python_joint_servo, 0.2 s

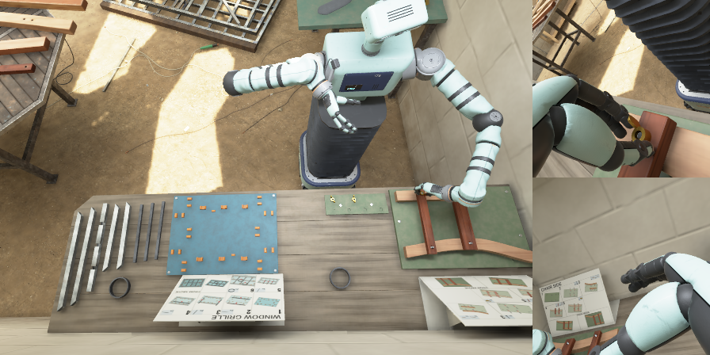R joints 75 90 -16 138 -114 66 -70, 376 -117 1336, 23 91 -34, 97 -25 -1, 81, tips 13 -10 103, 18 89 104, 3 90 105. L joints 74 56 -70 68 157 -104 -67, 511 236 937, 0 -1 -100, 53 85 -1, 18, tips 20 -23 105, 19 -55 106, 5 -53 105. Torso joints 264. Base. Camera 879 -361 2136, -36 -4 -93, 1 100 -5
right.servo_j([1.301, 1.570, -0.281, 2.414, -1.995, 1.147, -1.225])
right.gripper.move(0.081)
right.move_thumb(0.013, -0.010, 0.103)
right.move_index(0.018, 0.089, 0.104)
right.move_middle(0.003, 0.090, 0.105)
left.servo_j([1.292, 0.979, -1.222, 1.184, 2.747, -1.811, -1.177])
left.gripper.move(0.018)
left.move_thumb(0.020, -0.023, 0.105)
left.move_index(0.019, -0.055, 0.106)
left.move_middle(0.005, -0.053, 0.105)
torso.move(0.264)
base.move(0.000, 0.000, 0.000)

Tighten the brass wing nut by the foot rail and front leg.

right.servo_j([1.304, 1.568, -0.283, 2.415, -1.997, 1.149, -1.224])
left.servo_j([1.302, 0.961, -1.228, 1.160, 2.762, -1.869, -1.193])
left.gripper.move(0.003)
left.move_thumb(0.005, -0.029, 0.103)
left.move_index(0.020, -0.047, 0.104)
